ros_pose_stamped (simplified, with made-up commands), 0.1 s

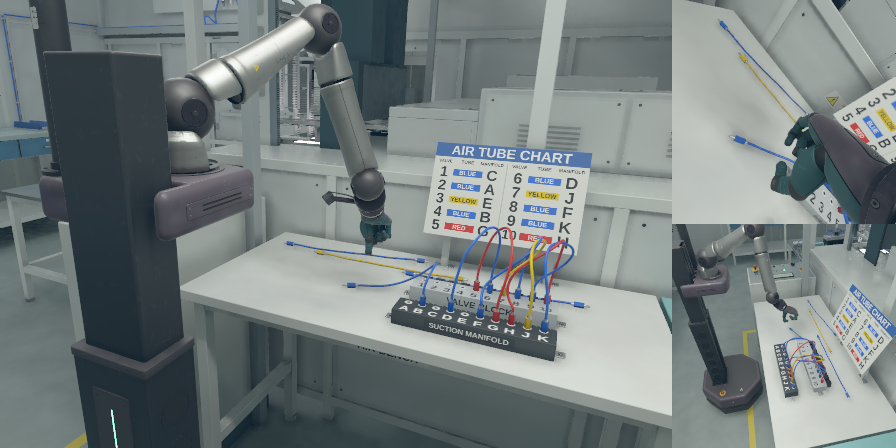R 500 -215 119, 1 -8 -100, 97 22 -1, 14, tips 17 26 107, 17 68 108, 7 43 74, -10 40 66, -21 39 60. Base. Camera -620 -611 554, 87 39 -29, 41 -91 2
pose: {position: {x: 0.5001, y: -0.2154, z: 0.1191}, orientation: {x: 0.623, y: 0.781, z: -0.029, w: 0.028}}
gripper: {position: 0.0145}
thumb: {thumb_x: 0.0168, thumb_y: 0.0261, thumb_z: 0.1066}
index: {index_x: 0.0174, index_y: 0.0678, index_z: 0.1080}
middle: {middle_x: 0.0066, middle_y: 0.0434, middle_z: 0.0738}
ring: {ring_x: -0.0100, ring_y: 0.0404, ring_z: 0.0660}
little: {little_x: -0.0213, little_y: 0.0386, little_z: 0.0600}
base: {forward: 0.0000, left: 0.0000, turn_left: 0.000}

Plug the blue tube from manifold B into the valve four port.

pose: {position: {x: 0.5146, y: -0.1833, z: 0.0783}, orientation: {x: 0.567, y: 0.824, z: 0.002, w: -0.008}}
gripper: {position: 0.0141}
thumb: {thumb_x: 0.0161, thumb_y: 0.0258, thumb_z: 0.1071}
index: {index_x: 0.0172, index_y: 0.0685, index_z: 0.1081}
middle: {middle_x: 0.0066, middle_y: 0.0434, middle_z: 0.0732}
ring: {ring_x: -0.0101, ring_y: 0.0405, ring_z: 0.0659}
little: {little_x: -0.0210, little_y: 0.0391, little_z: 0.0596}
base: {forward: -0.0001, left: -0.0001, turn_left: 0.000}
